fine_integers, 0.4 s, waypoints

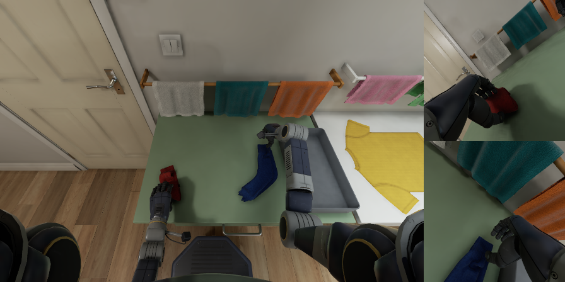R 579 -262 878, 0 0 -100, 100 5 0, 37, tips 15 21 124, 21 73 125, 4 73 125, -13 73 122, -28 76 109. L 340 175 833, 62 2 -79, -79 -3 -62, 46, tips 15 -17 124, 21 -77 125, 4 -78 125, -13 -77 122, -28 -80 110. Base. Head 0 55. Camera 104 -1 1559, 57 0 -82, 0 -100 0
57876,-26215,87757,-21620,-22786,-12,3683,1476,2090,12439,2120,7292,12519,393,7255,12514,-1265,7310,12175,-2768,7555,10930,34045,17457,83295,-18677,18031,-6260,4552,1516,-1721,12420,2114,-7704,12547,361,-7844,12516,-1257,-7733,12204,-2755,-8003,10955,0,0,0,-5,9607

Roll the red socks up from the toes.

57887,-26179,87761,-21600,-22765,20,3712,1487,2077,12441,2110,7125,12512,396,7262,12510,-1262,7317,12172,-2757,7502,10929,34465,17553,83088,-18409,17770,-6585,1028,1639,-4279,11894,2013,-6224,12326,462,-7032,12393,-1256,-7091,12207,-2762,-7264,10952,21,26,3,0,9607
